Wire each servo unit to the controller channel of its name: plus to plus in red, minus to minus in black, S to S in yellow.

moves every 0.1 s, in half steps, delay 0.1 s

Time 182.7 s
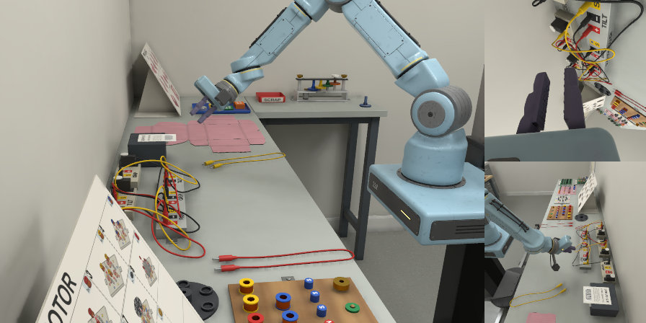C520 R474591575437562453571570498019e565503592

R547524572465548447500e479494457
R547534572465548447500e479510481
R550546577466548449500e471524494
R552566577468544452500e466540515
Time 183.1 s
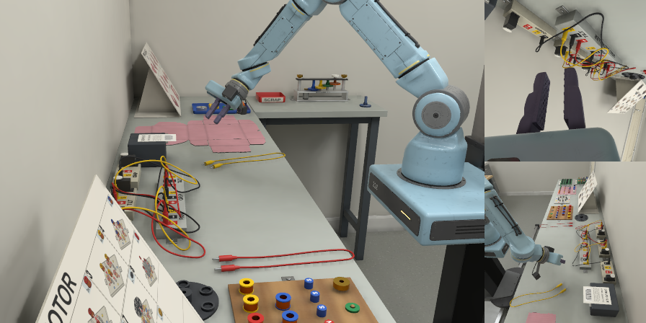C520 R484596590448573457583533455019e562501584

R545582570474536462500
R532588552484522478500
R517578530
R506554511
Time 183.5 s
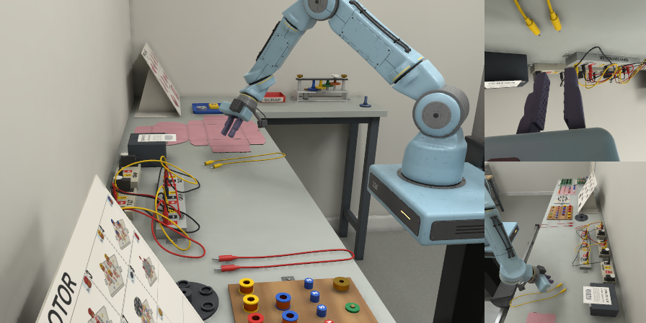C520 R493612605457578455573500431019e555511590

R501534504
R500514500
hold
R500500500
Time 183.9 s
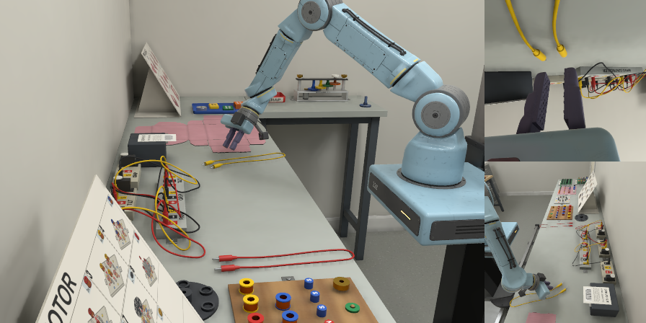C520 R494620606457578455573500431019e553516593

R500500500500500498500
hold
hold
R481514481
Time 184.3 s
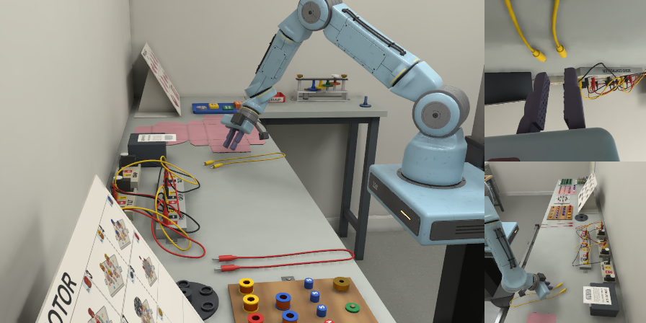C520 R494620606458579455573500431019e553516593

R464530463
R461538459
R471536468
R483532480
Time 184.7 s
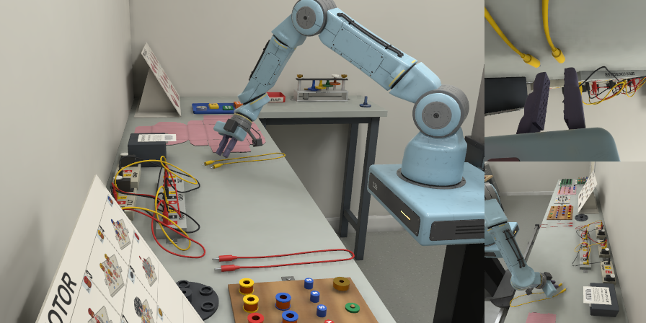C520 R489626600458579455573499432018e548521591

R493530491
R498518498
R500508500
hold
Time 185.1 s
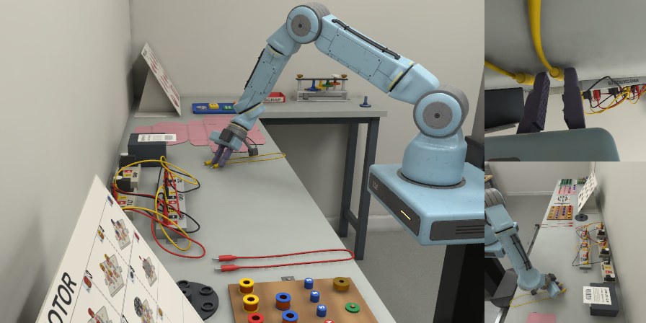C520 R486632598458579455573500431019e545525590

hold
R500500500500502500482
hold
hold
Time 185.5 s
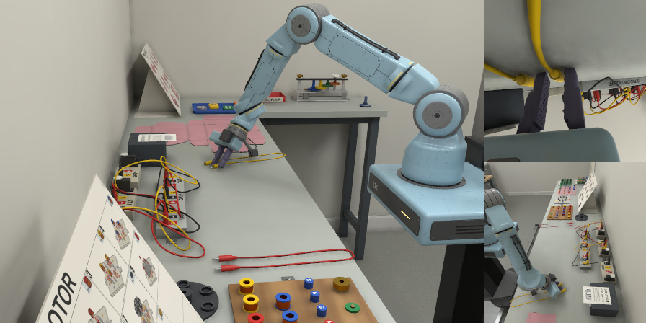C520 R486632598458579455572500431018e545525591

hold
hold
hold
R500486498
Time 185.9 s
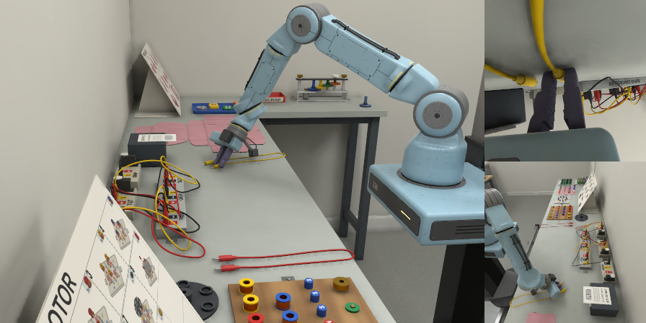C520 R486632598457579455572500431010e545525591

R499468496505496503500
R496438490517482518500
R489412483531470532500
R486410472539462541500
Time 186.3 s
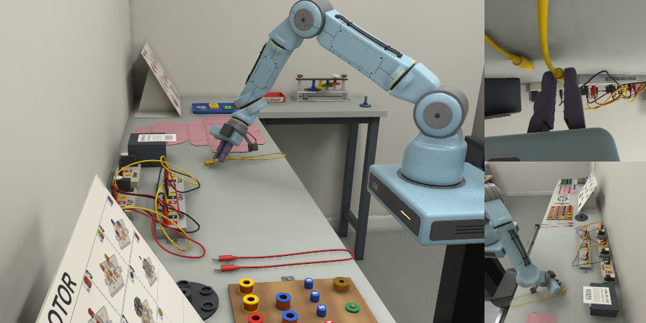C520 R486625597456579457576507435010e548519588

R485426466541458544500
R484438464543458544500
R486448462541462540500e517464463
R483456458539462541500e499474443
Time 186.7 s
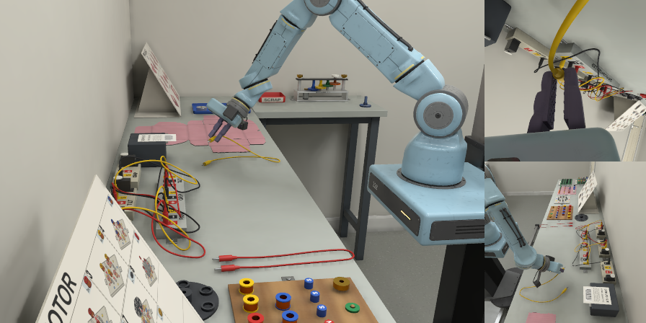C520 R483608590442574465581549468010e555505581

R481460454539460541500e487484427
R478462447545454546500e480490410
R476462439554450546500e485494413
R473470431565450539500e493490416
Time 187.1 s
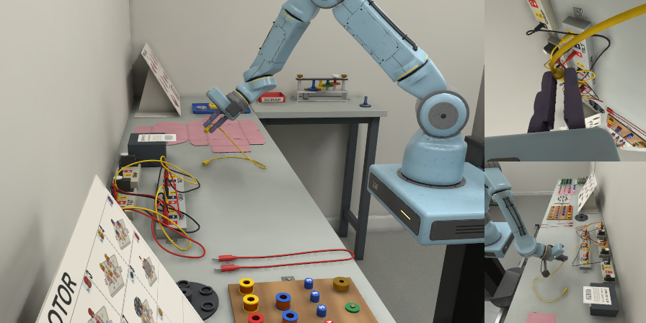C520 R479598580430564467564576511010e554501566

R472476425578448531500e500488407
R471488419583450524500e500496397
R471496417585452523500e499506387
R468508414583454524500e494520380
